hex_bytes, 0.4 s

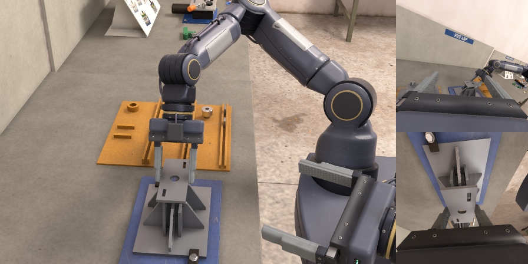R -39 612 784, -3 87 -50, 100 0 -7, 58. L 130 413 484, -84 7 54, 50 -26 82, 110. Base. Camera 736, 1 54 84, 100 -2 0

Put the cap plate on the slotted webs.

82780084880080080090B800800800800800800000800800800
